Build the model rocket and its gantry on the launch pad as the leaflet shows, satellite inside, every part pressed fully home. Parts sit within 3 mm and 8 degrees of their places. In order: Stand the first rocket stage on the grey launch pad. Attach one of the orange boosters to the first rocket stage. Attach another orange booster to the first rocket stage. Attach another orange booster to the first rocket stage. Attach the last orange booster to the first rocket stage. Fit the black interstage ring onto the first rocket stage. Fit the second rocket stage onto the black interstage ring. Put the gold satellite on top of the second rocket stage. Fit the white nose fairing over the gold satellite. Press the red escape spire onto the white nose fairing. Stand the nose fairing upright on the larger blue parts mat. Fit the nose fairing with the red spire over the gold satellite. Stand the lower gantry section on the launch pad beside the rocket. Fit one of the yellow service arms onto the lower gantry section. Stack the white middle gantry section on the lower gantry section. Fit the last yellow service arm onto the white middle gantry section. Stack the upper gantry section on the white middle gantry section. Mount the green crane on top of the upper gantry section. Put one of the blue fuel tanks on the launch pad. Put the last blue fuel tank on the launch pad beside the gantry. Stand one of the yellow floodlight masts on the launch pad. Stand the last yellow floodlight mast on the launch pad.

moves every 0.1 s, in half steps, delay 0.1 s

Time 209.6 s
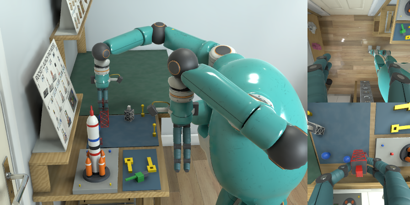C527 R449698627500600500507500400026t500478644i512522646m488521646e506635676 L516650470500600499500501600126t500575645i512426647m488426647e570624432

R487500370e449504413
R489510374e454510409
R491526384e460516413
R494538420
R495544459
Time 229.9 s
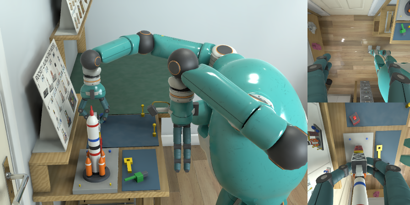C527 R445691588501600497600499507026t500479645i512522646m488522646e491635648 L516650470500600499500501600126t500575645i512426647m488426647e570624432

R501512502
R500512500
R500514500t500521492
hold
hold
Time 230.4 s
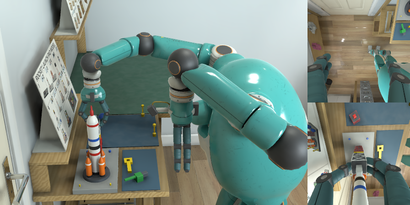C527 R445695588501600496600499507026t500479645i512522646m488522646e491637649 L516650470500600499500501600126t500575645i512426647m488426647e570624432

hold
R500510500
R500522500t500520492m500483494
R500526500i500484494
R500526500
R498526501t500521491
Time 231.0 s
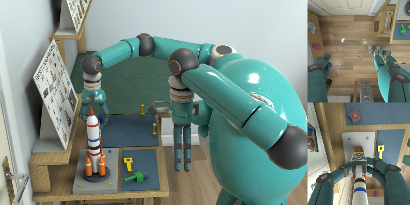C527 R445696588501600496600500507026t500479645i512522646m488522646e491639649 L516650470500600499500501600126t500575645i512426647m488426647e570624432

R499522503t500523490i500483495m500482494
R501506502t500524489i500481494m500480493
R501490502t500526488i500480493m500479492
R500488500i500479493m500478492
R500488500
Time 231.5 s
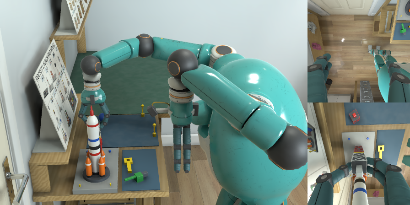C527 R445697588502600496600499507026t500479644i512523645m488522646e491639649 L515651470501600499500501600126t500575645i512426647m488426647e570624432

R501488502500500500500
hold
R500490500t500525488i500480493m500479492
Rt500519492i500485495m500484495
R500494500t500507498i500495499m500495499
R500498500t500499500i500501500m500501500
